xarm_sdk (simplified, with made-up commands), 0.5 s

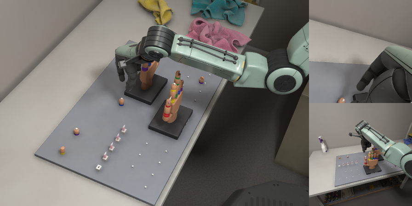R 673 -44 120, 0 1 -100, 59 -81 -1, 11, tips 19 35 149, 20 78 150, 8 52 89, -13 48 80. Base. Camera 523 1120 1154, 3 -73 -69, -98 -14 10
arm.set_servo_cartesian([672.8, -43.8, 120.3, -179.6, -0.5, 36.2])
arm.set_gripper_position(83)
arm.move_thumb(19.0, 34.8, 148.8)
arm.move_index(20.4, 78.0, 149.8)
arm.move_middle(8.2, 52.1, 89.4)
arm.move_ring(-13.3, 48.1, 79.7)
base.move(0.0, 0.0, 0.0)

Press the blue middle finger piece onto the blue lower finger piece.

arm.set_servo_cartesian([680.3, -53.5, 64.5, -180.0, -0.2, 37.0])
arm.set_gripper_position(80)
arm.move_thumb(19.1, 34.6, 148.8)
arm.move_index(20.1, 77.5, 150.2)
arm.move_middle(7.4, 51.9, 89.2)
arm.move_ring(-13.3, 48.1, 79.8)
base.move(-0.2, 0.0, 0.0)
